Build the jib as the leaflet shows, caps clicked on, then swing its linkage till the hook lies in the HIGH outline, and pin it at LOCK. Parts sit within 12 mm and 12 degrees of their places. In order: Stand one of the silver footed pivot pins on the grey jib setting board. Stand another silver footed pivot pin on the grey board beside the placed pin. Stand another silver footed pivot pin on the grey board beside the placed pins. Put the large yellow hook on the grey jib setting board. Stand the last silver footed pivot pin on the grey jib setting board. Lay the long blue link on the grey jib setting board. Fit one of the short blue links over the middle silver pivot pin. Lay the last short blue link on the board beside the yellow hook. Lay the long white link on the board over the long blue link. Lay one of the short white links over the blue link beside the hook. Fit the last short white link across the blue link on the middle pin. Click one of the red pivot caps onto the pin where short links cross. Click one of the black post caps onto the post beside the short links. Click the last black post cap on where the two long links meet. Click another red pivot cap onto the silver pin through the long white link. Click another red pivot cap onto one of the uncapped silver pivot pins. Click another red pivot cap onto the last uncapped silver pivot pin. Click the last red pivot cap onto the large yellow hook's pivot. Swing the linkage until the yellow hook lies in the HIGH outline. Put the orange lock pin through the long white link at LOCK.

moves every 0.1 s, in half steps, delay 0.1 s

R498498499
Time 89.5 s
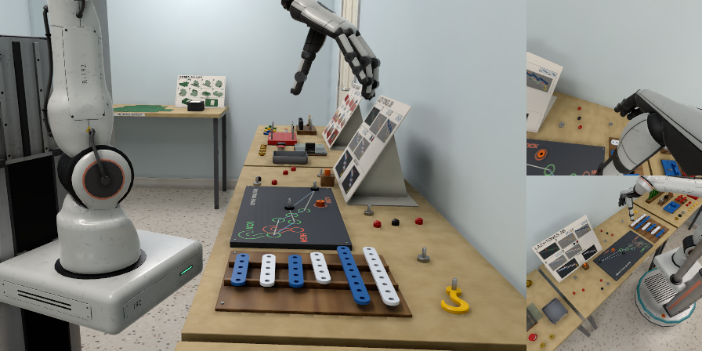C514 R538517513499600500591500458136t521485675i530648677m506649678r482650673l460647646e419465468

B496497500
B487490500
B474480500
R493496496 B464472500
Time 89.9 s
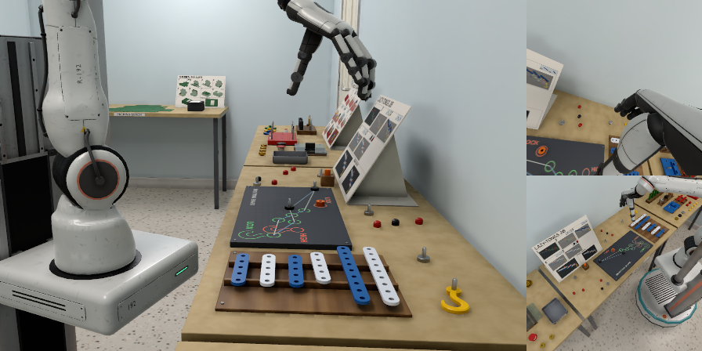C514 R535517512499600499591501458136t521485675i530648677m506649678r482650673l460647646e416465468

B458468499
B458468499
B462471500
B472478500
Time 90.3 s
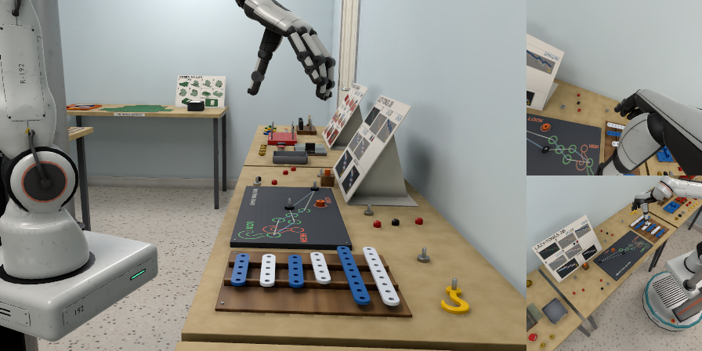C514 R512517507499600500591500458136t521484675i530648677m506649678r482650673l460647646e395465463

B484487500
hold
hold
hold
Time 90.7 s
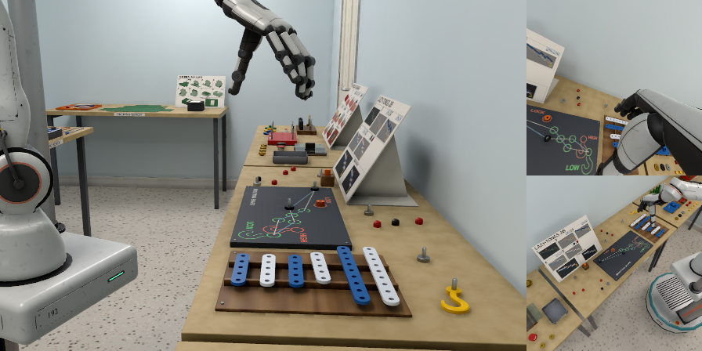C514 R505517505500600500591500458136t521484675i530648677m506649678r482650673l460647646e385465460

hold
hold
R498502499
R498512499e500514500
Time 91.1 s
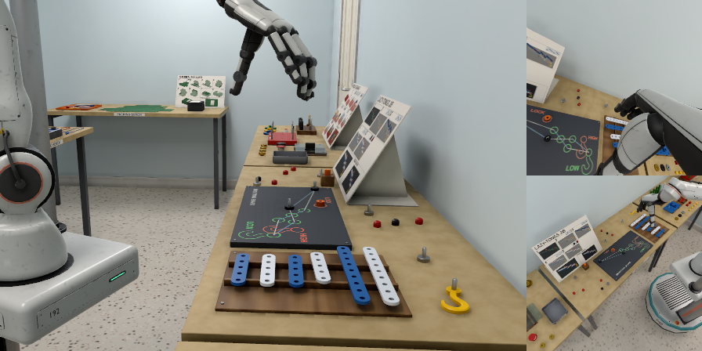C514 R505517505499600500591500458136t521484675i530648677m506649678r482650673l460647646e385465460

R498528499e500530500
R498542496e500540500
R500550497e498542499
R498548499e498542499
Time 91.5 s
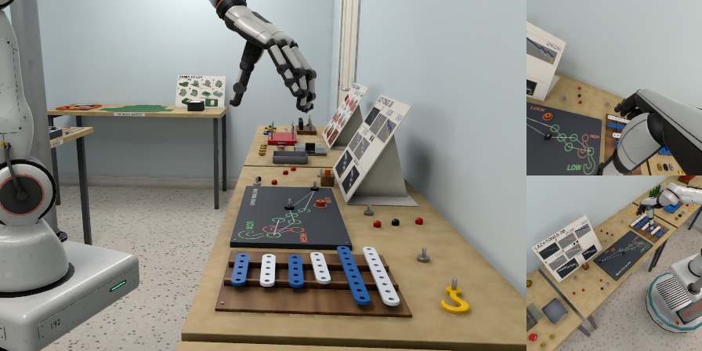C514 R505525505499600500591500458136t521484675i530648677m506649678r482650673l460647646e385471460

R498542499e500542500
R497538497e500542500
R498540496e500542500
R500538497e500540500
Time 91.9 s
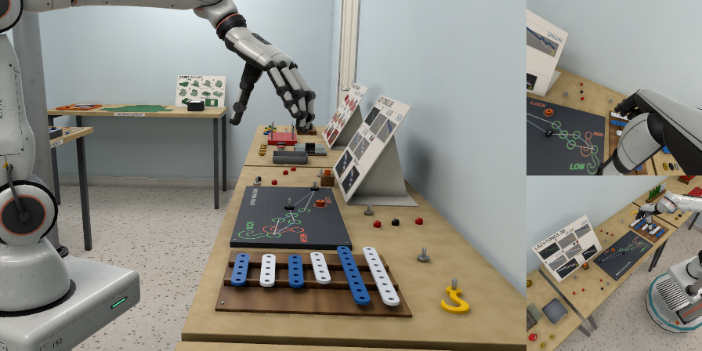C514 R505534505499600500591500458136t521484675i530648677m506649678r482650673l460647646e385480460

R498538499e500540500
R498530499e500540500
R498514499e502530501
hold
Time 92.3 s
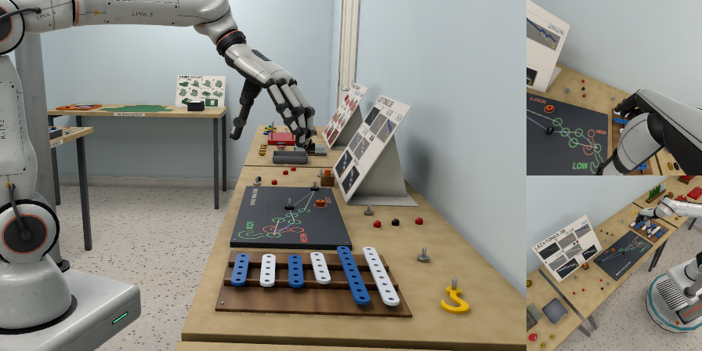C514 R505542505499600500591500458136t521484675i530648677m506649678r482650673l460647646e385488460

hold
hold
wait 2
Ri499500500m500496500
Ri497500500m500472496r500482502l500495503
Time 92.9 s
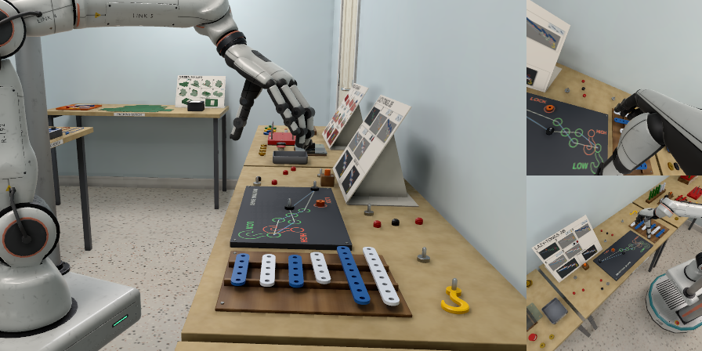C514 R505542505499600500591500458136t521484675i530648677m506649678r482650673l460647646e386490461

Ri494500500m501433475r500445491l503462510
Ri493500499m502422441r502414454l509421491
Rm503446436r504428429l510415450
Rm502479455r503465438l506449434
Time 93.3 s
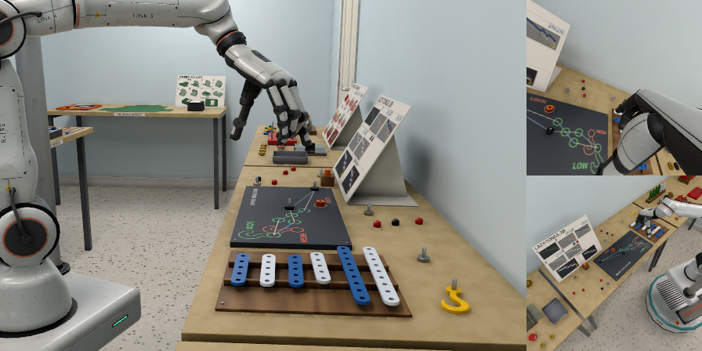C514 R505542505499600500591500458109t521484675i524647677m507582652r483591661l464605655e386490461

Rm501496483r501494465l501488450
Rm500499494r500501488l500501483
R500500497t500501500i499501500m500500498r500501494l501502493
R508506491500498500500t500506501i500495500
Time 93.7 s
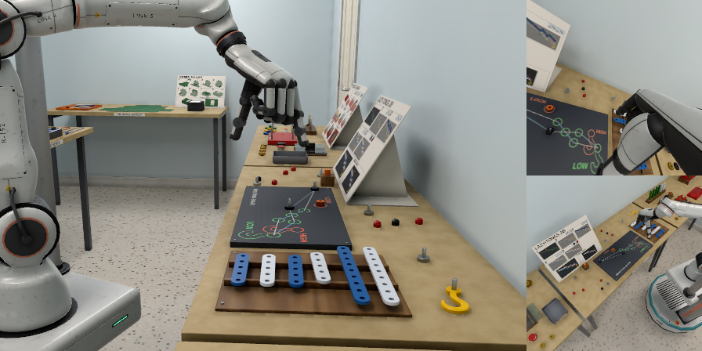C514 R505542505499600500591500458097t521484675i522643678m509562607r485557596l469555588e386490461

R521512484500496500500t500511501i500490500
R530516481501496498500t500515501i500488500l500500499
R532518480501496498500t500513501i500489500
R532520477500494497500t500513500i500488500
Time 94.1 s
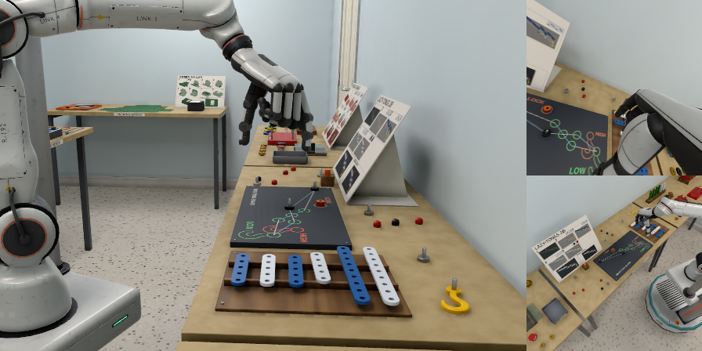C514 R509544503499600500592500460081t522495677i522633678m509562606r486557594l470556585e387490461

R532520477500494497500t500512500i500488500
R532520477500496497500t500511500i500489500
R532518477500496497500t500511500i500488495
R532518477500496497500t500510499i500488489
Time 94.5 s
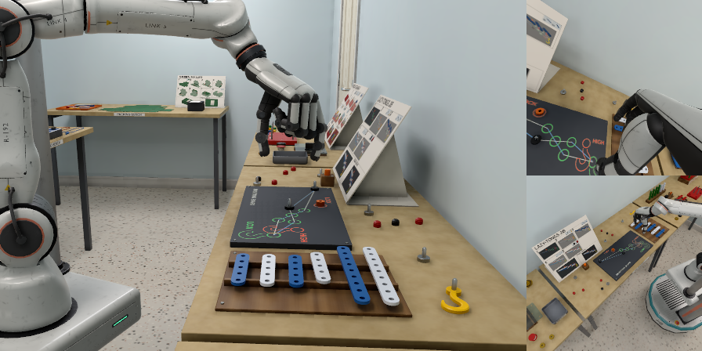C514 R517549498500600499593500464058t522511677i522619678m509562606r486557594l470555585e390490463

R532518477500496497500t500509495i501488482
R534520479500494497500t500509489i502489483
R532518480t501509483i502490490
R532518477500496497500t500505488i501490496
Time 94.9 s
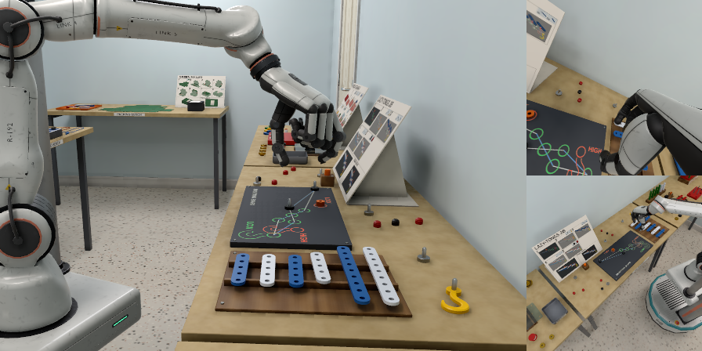C514 R524553494500600499595499468037t522524672i523602660m509562606r486557594l470555585e393490464

R532518477500494497500t500504489i501490499
R532518477500494497500t501508494i501495500
R531518479501496498500t502511495i501495500
R534518479500496497500t502510498
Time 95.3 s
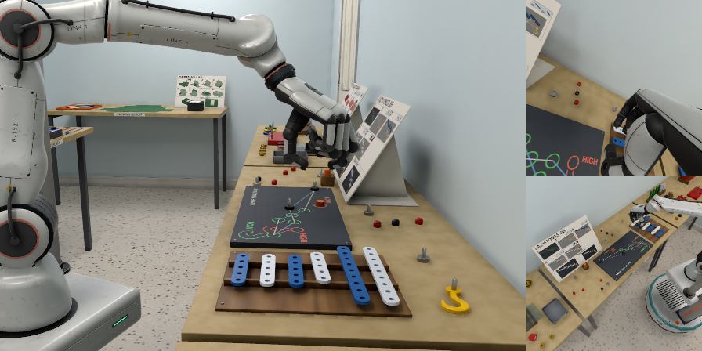C514 R532558489501600499596499472023t523532656i525591656m509561605r486557594l470555585e398491465

R532518477500496497500t501507500i500497500
R532518477500496497500t500502500
R532518477500494497500t500501500
R531518479t500502500
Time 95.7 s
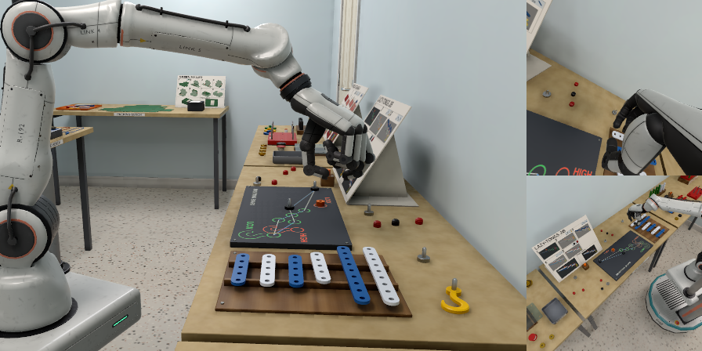C514 R539562485501600499597498475011t524542655i525588657m509561605r486557594l470555585e404491466

R532518477500496497500t500500499
R534518479500494497500t501504499i501495498m500500498r500500498l501500498
R531518479500494497500t500503500i500499500m500501500r501500500l501500500
R531518479500496497500t500504499i500496498m500500499r500500499l500500499
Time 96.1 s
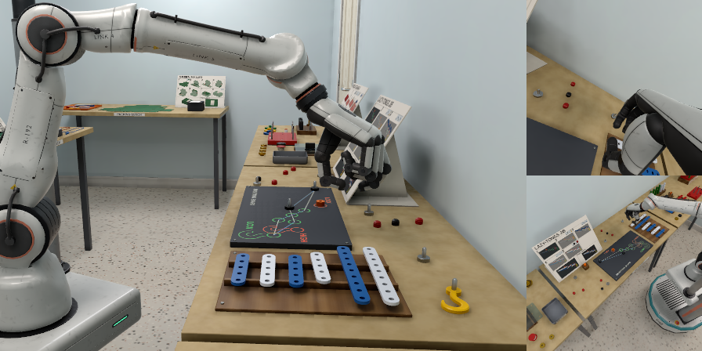C514 R547567480502600499598498479010t524543654i525587657m509561605r486557593l470555584e410493466

R531518479501496496500t499501501i499502501m500500501r500500501l500500501
R532518477501496498500m500500501
R531516479500496497500t500499501
R532518480500494497500
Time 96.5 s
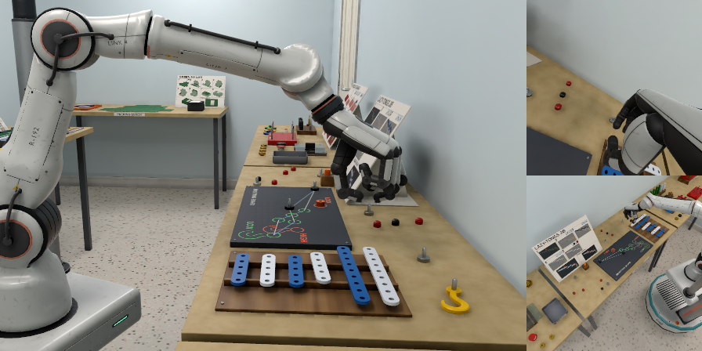C514 R554571476503600499598497483007t524546654i525587656m509561605r486557593l470555585e417495466

R534518479500494497500
R532518477500496497500
R531518479500496497500
R531518479500494497500
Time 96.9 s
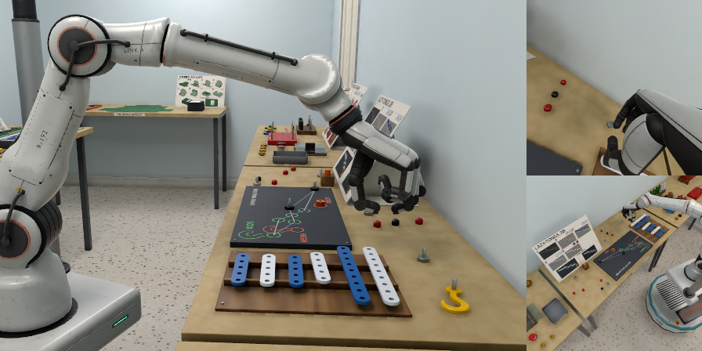C514 R562576472503600499599497487008t524546655i525587657m509562605r486557594l470555585e424497465

R532518477500494497500
R532518477501496498500
R532516480503496497500
R531518479501496496500
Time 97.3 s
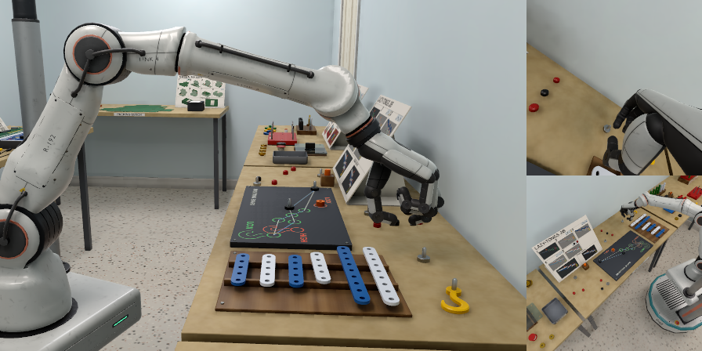C514 R570580467504600499600496491008t524546655i525587657m509562605r486557594l470555585e431501464

R531518479500496497500
R526518482500496497500
R519522487500496497500
R508516491
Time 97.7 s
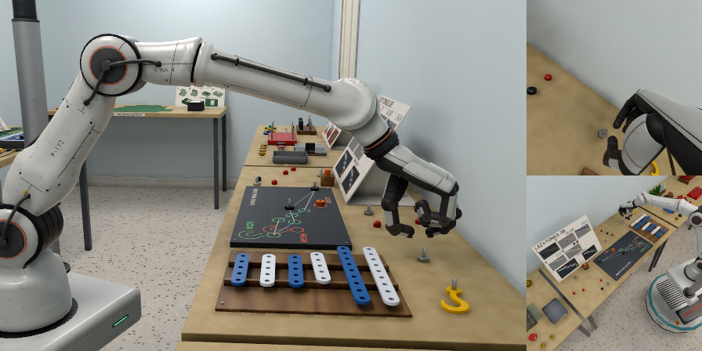C514 R576584464504600500600496494008t524546655i525587657m509562605r486557594l470555585e438505462

hold
hold
R497496500
hold
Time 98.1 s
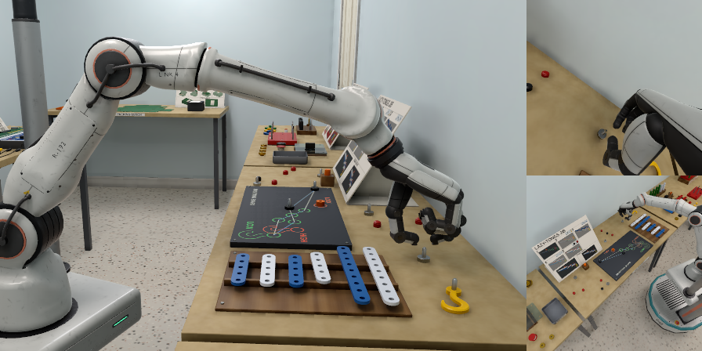C514 R578587462505600500600495495008t524546655i525587657m509562605r486557594l470555585e439506462

hold
hold
R496496499
hold
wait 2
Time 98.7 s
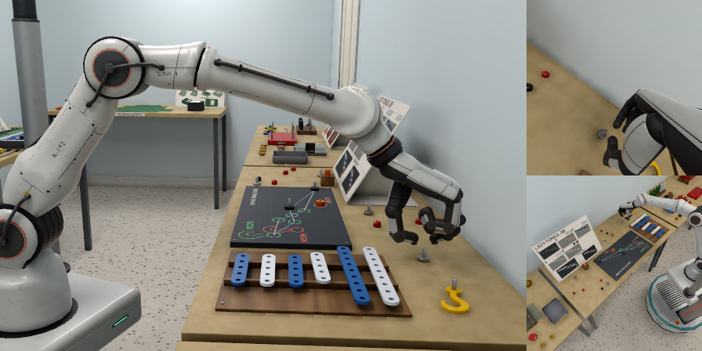C514 R578587462506600500600494495008t524546655i525587657m509562605r486557594l470555585e439505462

R504510508
R508522515
R510526513
R505520507
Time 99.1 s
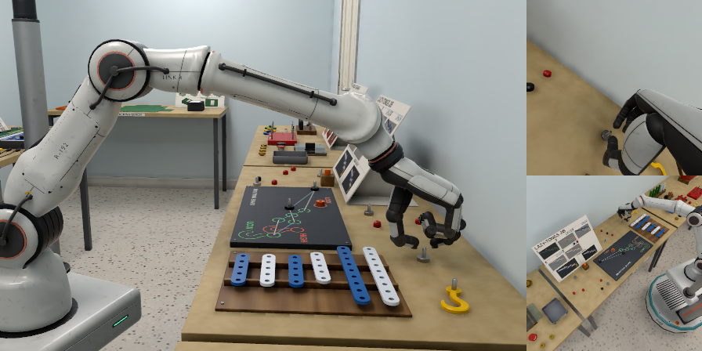C514 R579591464505600500600495495008t524546655i525587657m509562605r486557594l470555585e440507462

R500518503
R499516502
R498510499
R498502499
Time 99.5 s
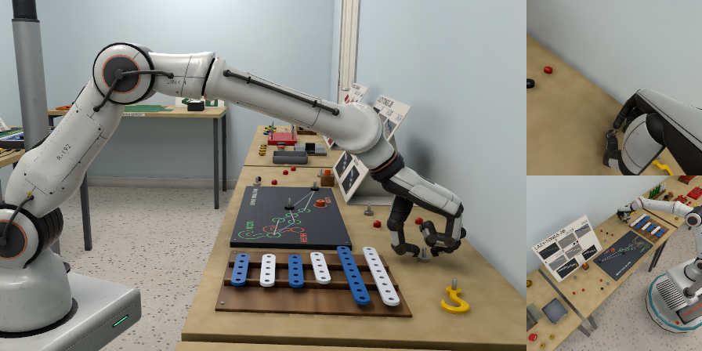C514 R580595465505600500600495495008t524546655i525587657m509562605r486557594l470555585e442508463

hold
Rt500503500i500497500
Rt500506500i501495500
Ri501495500
Ri501494500
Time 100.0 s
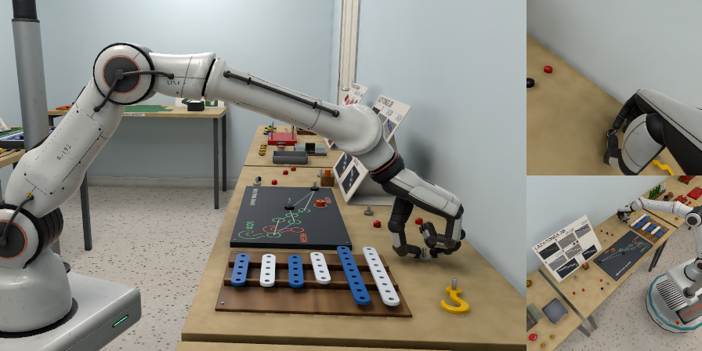C514 R580595465505600500600495495002t524550655i525584657m509562605r486557594l470555585e442508463

Rt500503500i500494500
Ri500494500
Rt500503500i500494500
Rt500500499i500499499
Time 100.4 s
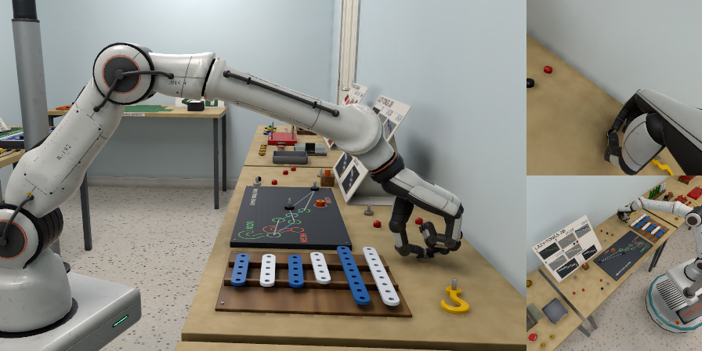C514 R580595465506600500600494495000t524552655i526579657m509562605r486557594l470555585e442508463

Rt500501498i500498498m500500498r500501498l501500498
Rm500500496r500500496l501500496
Rt501504499i501497499m500500495r500500496
Rm500500495r500500496l500501497
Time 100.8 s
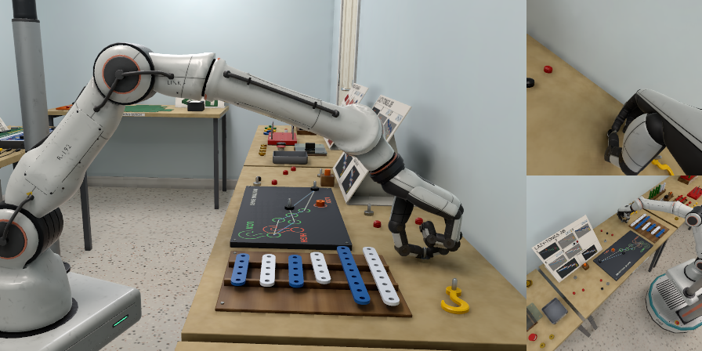C514 R580595465505600500600495495000t524552654i526578656m509562603r486557592l470555583e442508463

Rm500500496r500501497l500501497
R497494500t500503499i500497499
R496474502r499501498
R491452508
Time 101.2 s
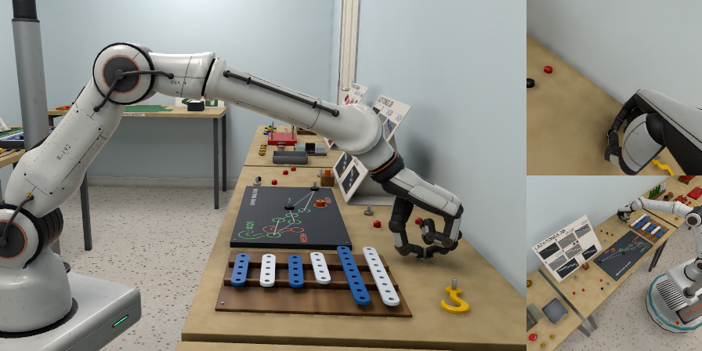C514 R580594465505600500600495495000t525553655i526578657m509562598r486558587l470557579e442508463

R474442528500496500500
R454454551500492500500
R442472569500486500500
R434490575499482502500
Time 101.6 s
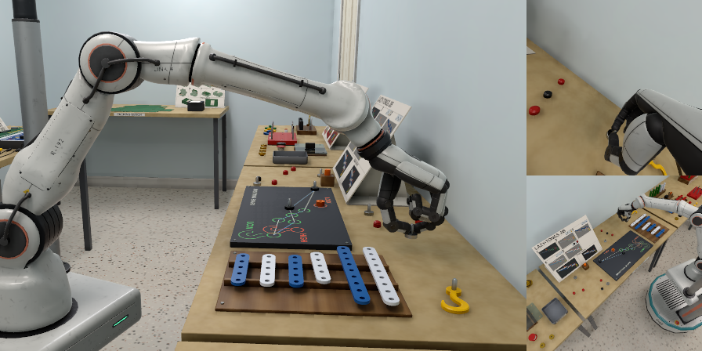C514 R575585471506600500600494498000t524553655i526578657m509562598r486558587l469557578e436504464

R433498577500482503500
R430498582502484501500
R429498584502484501500
R427500583502484501500
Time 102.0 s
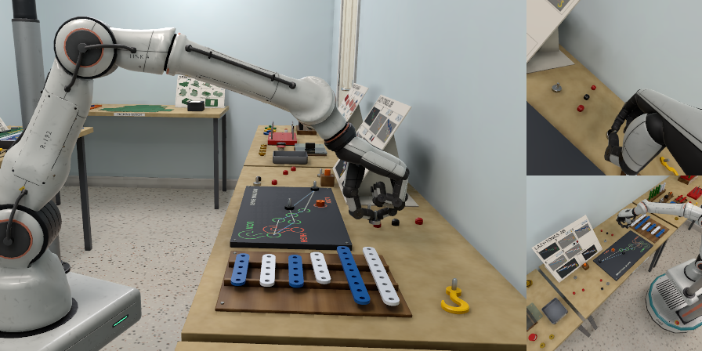C514 R559584491506600500599494512000t524553655i526578657m509562598r486558587l469557578e424498467

R429500581502484501500
R430498582500484503500
R430498582500482503500
R430498582503482503500
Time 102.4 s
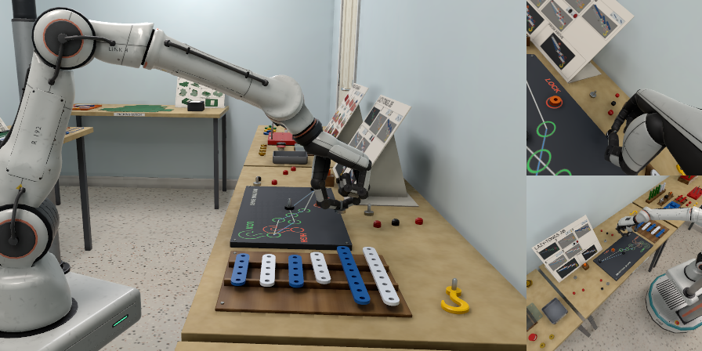C514 R544584509506600500597494524000t524553655i526578657m509562598r486558587l469557578e414494469

R431498581503484503500
R435498576500486503500
R447500560500488503500
R464500540503492503500
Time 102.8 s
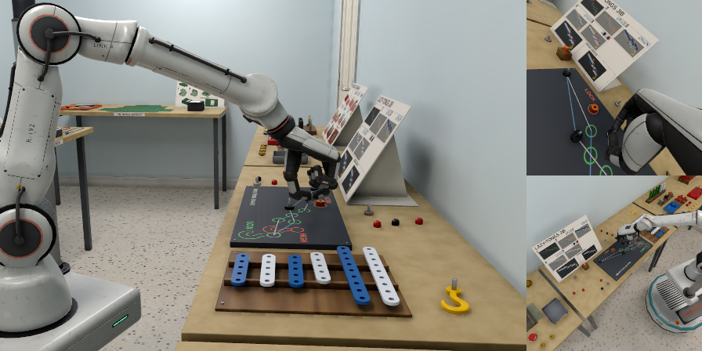C514 R530584526506600501594494535000t524553655i526578657m509562598r486558587l469557578e406492470

R482498521
R494498508502498501500
hold
hold
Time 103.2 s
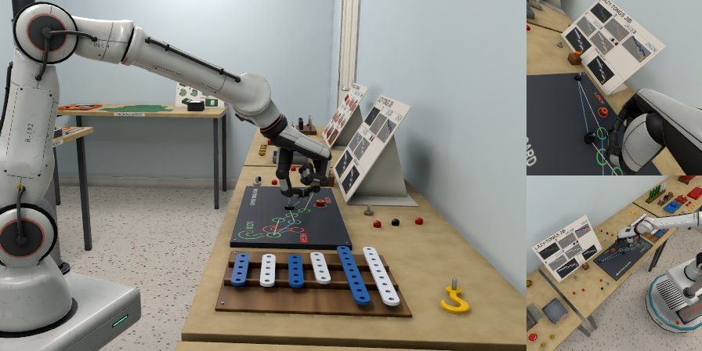C514 R527584530505600501593495537000t524553655i526578657m509562598r486558587l469557578e405492470

hold
hold
R504512508
R510524519
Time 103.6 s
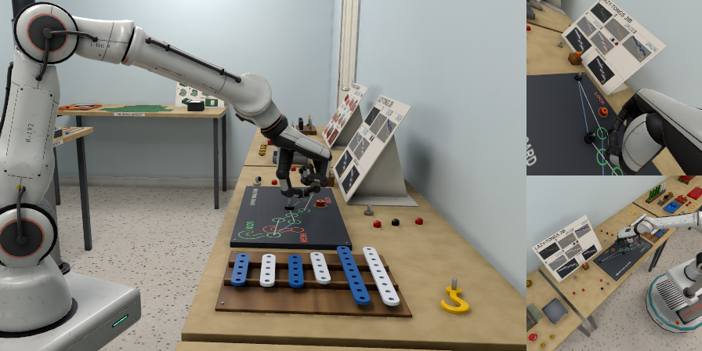C514 R527584531505600502593495537000t524553655i526578657m509562598r486558586l469557578e405492470

R509528518
R505522510
R502518501
R500518500t500502500i500498499m500500499
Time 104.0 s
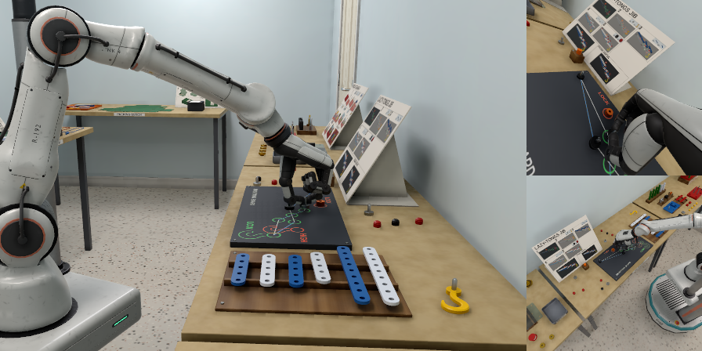C514 R529590534505600502593495537000t524553655i526578657m509562598r486558586l469557578e409493473

R498510499t500501500i500499500m500500499
Rt500499500i500501500m500500501
Rt500499500i500502500m500500501
Rt500498500i500503500
Rt500497499i499503500
